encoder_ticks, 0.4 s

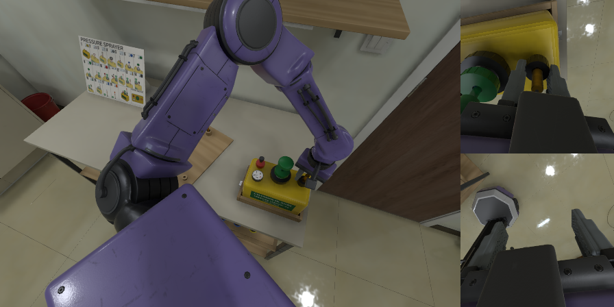R joints 153 6 -54 79 48 -96 -26, 416 -568 465, 0 0 -100, 0 -100 0, 94. L joints 130 6 30 104 -31 -47 71, 469 95 177, 0 0 -100, 13 -99 0, 33. Torso joints 824. Base. Head 48 56. Camera 97 53 748, 37 42 -83, 74 -67 0
3785,2115,1437,2951,2590,961,1749,94,3530,2120,2387,3229,1697,1514,2859,33,824,0,0,2048,2595,2685

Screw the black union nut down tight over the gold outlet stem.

3783,2117,1437,2947,2590,959,1751,94,3450,2231,2494,3229,1537,1404,2389,28,823,0,0,2048,2595,2685
